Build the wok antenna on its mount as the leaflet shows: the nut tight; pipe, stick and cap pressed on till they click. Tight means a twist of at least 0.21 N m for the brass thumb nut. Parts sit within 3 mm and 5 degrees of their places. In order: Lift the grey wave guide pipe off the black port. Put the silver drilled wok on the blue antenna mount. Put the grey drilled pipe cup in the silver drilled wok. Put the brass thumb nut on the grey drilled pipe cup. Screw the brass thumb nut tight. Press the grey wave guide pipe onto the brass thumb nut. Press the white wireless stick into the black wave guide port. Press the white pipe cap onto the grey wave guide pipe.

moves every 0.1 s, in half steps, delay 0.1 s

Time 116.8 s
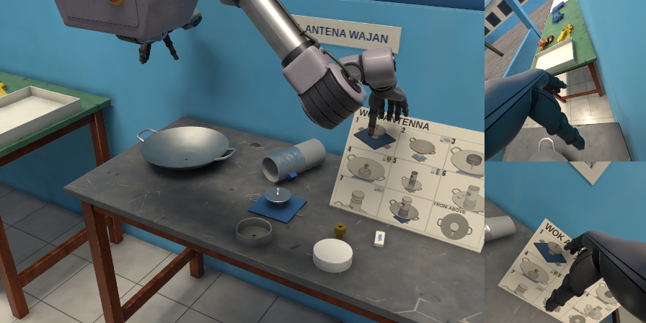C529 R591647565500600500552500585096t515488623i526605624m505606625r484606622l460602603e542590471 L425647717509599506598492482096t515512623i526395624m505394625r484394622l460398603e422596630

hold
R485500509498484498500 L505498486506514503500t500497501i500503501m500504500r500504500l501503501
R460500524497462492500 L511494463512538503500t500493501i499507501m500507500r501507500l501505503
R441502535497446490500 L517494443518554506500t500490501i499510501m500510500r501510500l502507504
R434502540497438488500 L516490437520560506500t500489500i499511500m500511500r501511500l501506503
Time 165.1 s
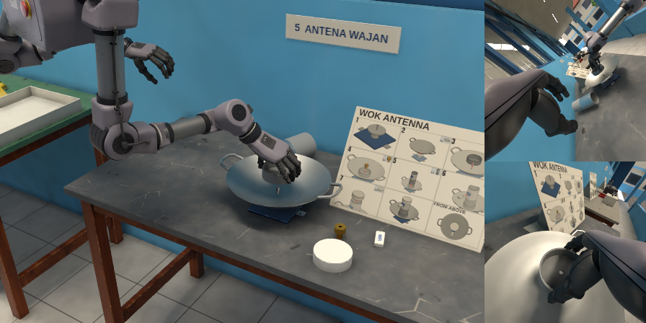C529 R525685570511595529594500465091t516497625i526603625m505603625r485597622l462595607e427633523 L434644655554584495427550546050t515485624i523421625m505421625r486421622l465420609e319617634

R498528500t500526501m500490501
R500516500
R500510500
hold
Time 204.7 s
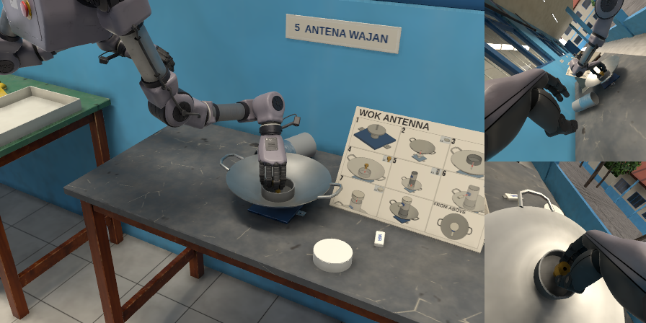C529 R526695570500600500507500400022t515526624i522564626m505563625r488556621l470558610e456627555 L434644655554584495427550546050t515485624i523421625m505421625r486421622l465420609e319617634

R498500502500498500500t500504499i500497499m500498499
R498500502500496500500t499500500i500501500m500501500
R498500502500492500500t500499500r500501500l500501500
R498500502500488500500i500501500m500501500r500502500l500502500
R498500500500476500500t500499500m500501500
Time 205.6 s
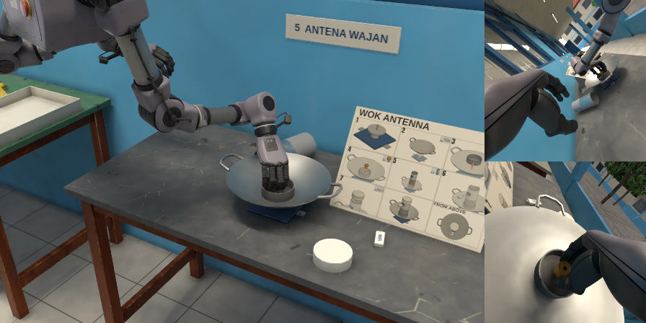C529 R526695571500600500545500411033t515521624i523570625m505570625r488563621l468564610e445631549 L434644655554584495427550546050t515485624i523421625m505421625r486421622l465420609e319617634

R500500498502384500500m500501500
R500498498502384498500i500499500
R500498498502386498500
R500500500502386498500
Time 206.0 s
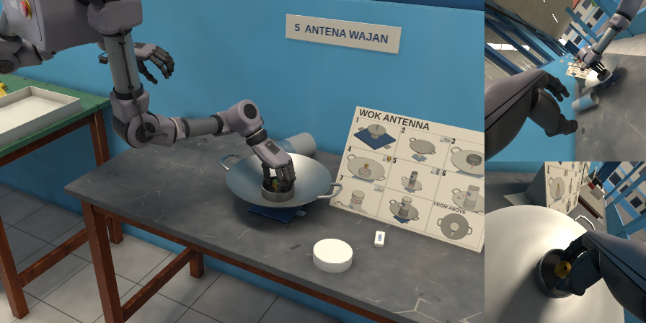C529 R525695570499600499595501470036t515521624i523572625m505572625r487572621l467572610e433633533 L434644655554584495427550546050t515485624i523421625m505421625r486421622l465420609e319617635

R502498498502384498500
R502498498502384498500
R502498500502386500500
R502498500504386500500
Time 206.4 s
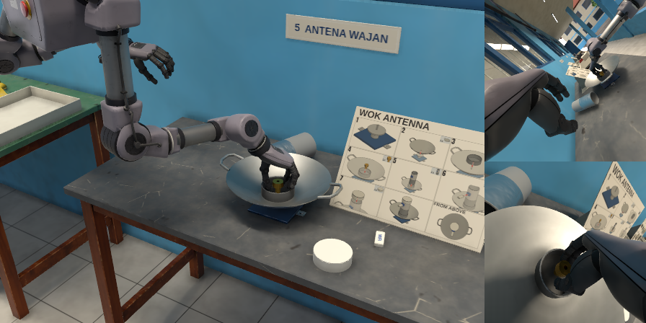C529 R525695570500600498587501549035t515521624i523572625m505572625r487572621l467573610e437633516 L434644655554584495427550546050t515485624i523421625m505421625r486421622l465420609e319617635

R502496500504386502500
R502496500502386502500
R502496502502384502500
R502498502502384502500
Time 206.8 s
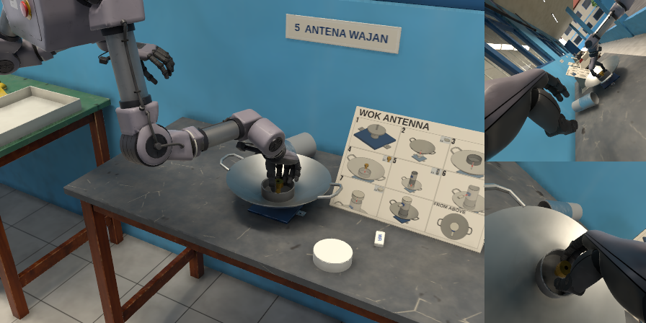C529 R525695570501600498525502597035t515521624i523572625m505572625r487572621l467573610e455629508 L434644654554584495427550546050t515485624i523421625m505421625r486421622l465420609e319617634

R502498500502386504500
R502498500502384504500
R502496502502386504500
R500496502500386504500
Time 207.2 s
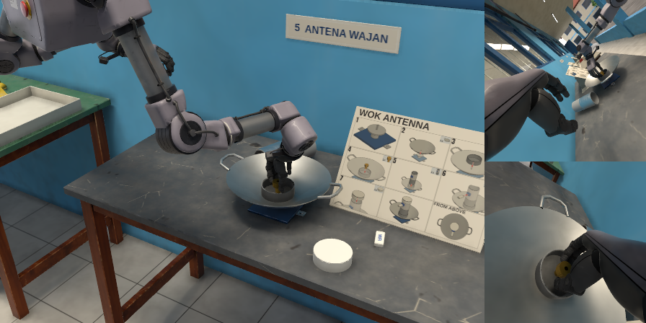C529 R526695570501600500448501585035t515521624i523572625m505572625r487572621l467573610e472625521 L434644655554584495427550546050t515485624i523421625m505421625r486421622l465420609e319617634

R500498502500390502500
R500498502500412502500
R498496502498440502500
R498498500498468502500
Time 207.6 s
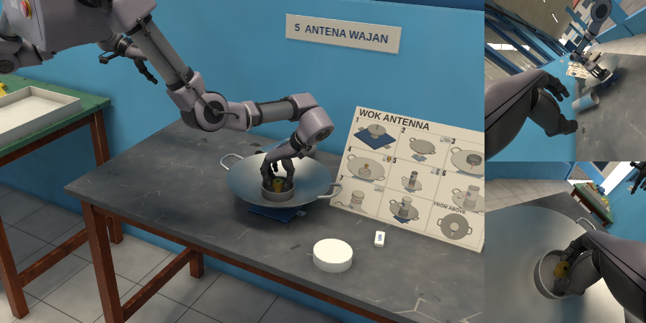C529 R526695570501600501406500533035t515521624i523572625m505572625r487572621l467573610e480621539 L434644655554584495427550546050t515485624i523421625m505421625r486421622l465420609e319617634

R500498500
hold
hold
Rt500502500i500499500m500499500r500499500l500499500
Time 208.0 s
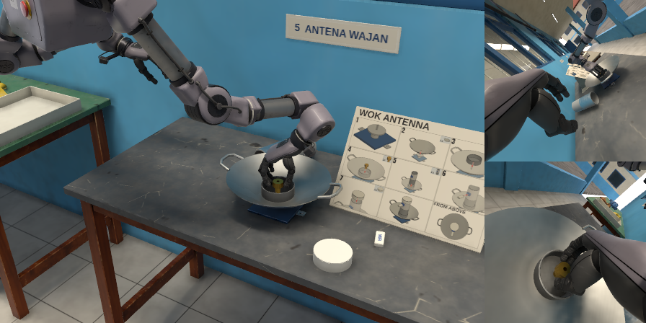C529 R525695570500600500403500525035t515521624i523572625m505572625r487572621l467573610e481620540 L434644655554584495427550546050t515485624i523421625m505421625r486421622l465420609e319617634

R500500500498502500500t500505500i500496500m500495500r500495500l501496500
hold
R500500500500502500500t500505500i500496500m500495500r500495500l501496500
R500500500500502500500t500504500i500496500m500495500r500495500l501494500
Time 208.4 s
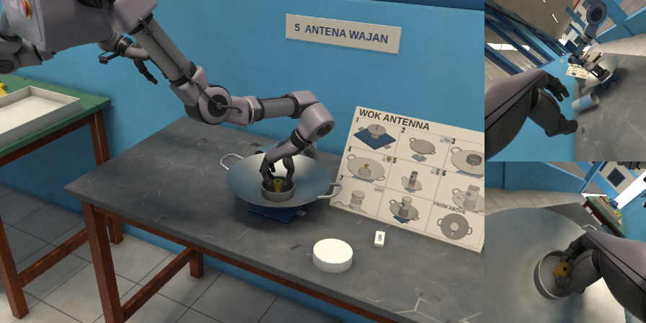C529 R525695570500600500403500526027t515526624i522568625m505567625r487567621l467569610e481620540 L434644655554584495427550546050t515485624i523421625m505421625r486421622l465420609e319617634

R500500500500504500500t500499500i500496500m500495500r500495500
R498500500500506500500i500495500m500495500r500495500l501494500
R500500500500512500500t500505499i500499500m500500499r500496500
R500500500500524500500t501515497i500496499m500500499
